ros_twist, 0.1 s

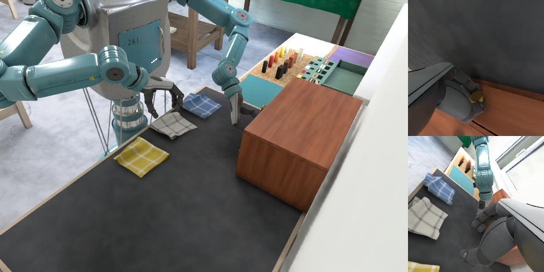R 432 -181 169, 13 10 -99, 28 95 14, 51, tips 15 14 124, 21 80 126, 4 80 125. L 638 67 63, 93 27 -26, -5 78 63, 1, tips 15 -37 122, 20 -60 125, 4 -46 120. Base. Camera 926 -669 687, -43 61 -67, 78 62 6

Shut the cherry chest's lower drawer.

right_twist: {linear: {x: 0.000, y: 0.000, z: 0.000}, angular: {x: 0.00, y: 0.00, z: 0.00}}
right_gripper: {position: 0.051}
right_thumb: {thumb_x: 0.000, thumb_y: 0.000, thumb_z: 0.000}
right_index: {index_x: 0.000, index_y: 0.000, index_z: 0.000}
right_middle: {middle_x: 0.000, middle_y: 0.000, middle_z: 0.000}
left_twist: {linear: {x: 0.022, y: 0.001, z: 0.000}, angular: {x: 0.00, y: 0.00, z: 0.00}}
left_gripper: {position: 0.000}
left_thumb: {thumb_x: 0.000, thumb_y: 0.000, thumb_z: 0.000}
left_index: {index_x: 0.000, index_y: 0.000, index_z: 0.000}
left_middle: {middle_x: 0.000, middle_y: 0.000, middle_z: 0.000}
cmd_vel: {linear: {x: 0.000, y: 0.000}, angular: {z: 0.00}}
